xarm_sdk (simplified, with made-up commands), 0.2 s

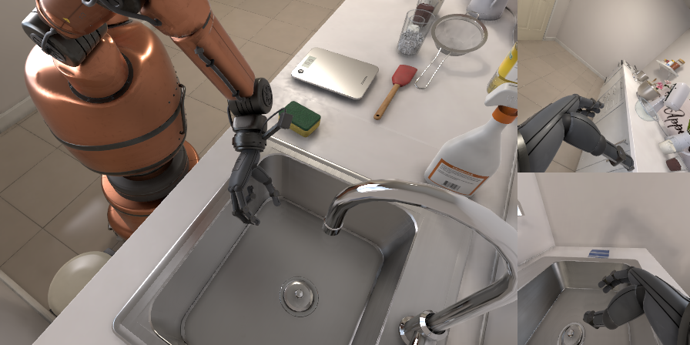R 334 -560 985, 37 -66 -65, -87 -50 1, 44, tips 12 11 105, 20 68 106, 5 68 105, -8 34 55. L 474 365 1104, 92 -38 -12, -33 -89 33, 81, tips 13 10 103, 18 -89 104, 3 -89 105, -11 -90 102. Camera 265 -844 1506, 12 58 -81, 97 -23 -2
right.set_servo_cartesian([333.7, -560.0, 984.5, 179.4, -49.4, -59.8])
right.set_gripper_position(463)
right.move_thumb(12.5, 11.3, 104.8)
right.move_index(19.8, 67.8, 105.6)
right.move_middle(5.3, 67.7, 105.1)
right.move_ring(-8.3, 33.5, 55.4)
left.set_servo_cartesian([474.2, 364.9, 1104.1, 110.1, -69.6, 48.4])
left.set_gripper_position(850)
left.move_thumb(12.6, 10.3, 103.3)
left.move_index(17.7, -89.0, 104.3)
left.move_middle(3.3, -89.5, 105.3)
left.move_ring(-10.6, -90.1, 102.1)

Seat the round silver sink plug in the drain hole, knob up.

right.set_servo_cartesian([327.5, -549.4, 1000.3, 179.5, -50.2, -59.6])
right.set_gripper_position(467)
right.move_thumb(12.5, 11.4, 104.8)
right.move_index(19.7, 68.4, 105.5)
right.move_middle(5.3, 67.5, 105.0)
right.move_ring(-8.3, 33.5, 54.8)
left.set_servo_cartesian([474.5, 364.9, 1104.1, 110.1, -69.6, 48.3])
